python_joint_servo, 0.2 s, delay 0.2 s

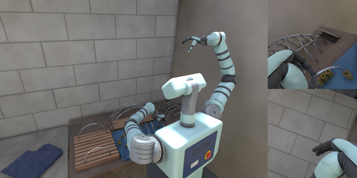R joints 137 97 -60 90 -118 99 -160, 378 -352 687, 62 35 -70, 78 -28 55, 81, tips 13 -10 103, 18 89 104, 3 90 105. L joints 79 -1 -64 53 118 -69 -25, 411 -224 55, -13 -8 -99, 20 97 -10, 0, tips 14 -32 90, 16 -45 92, 5 -38 53. Torso joints 289. Base. Camera -331 513 827, 78 -48 -40, -53 -85 0
right.servo_j([2.389, 1.699, -1.047, 1.572, -2.060, 1.731, -2.787])
right.gripper.move(0.081)
right.move_thumb(0.013, -0.010, 0.103)
right.move_index(0.018, 0.089, 0.104)
right.move_middle(0.003, 0.090, 0.105)
left.servo_j([1.383, -0.020, -1.120, 0.925, 2.059, -1.199, -0.430])
left.gripper.move(0.000)
left.move_thumb(0.014, -0.032, 0.090)
left.move_index(0.016, -0.045, 0.092)
left.move_middle(0.005, -0.038, 0.053)
torso.move(0.289)
base.move(0.000, 0.000, 0.000)

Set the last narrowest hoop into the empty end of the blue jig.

left.servo_j([1.394, -0.008, -1.116, 0.946, 2.064, -1.207, -0.409])
left.gripper.move(0.010)
left.move_thumb(0.014, -0.024, 0.090)
left.move_index(0.015, -0.053, 0.092)
left.move_middle(0.005, -0.036, 0.059)
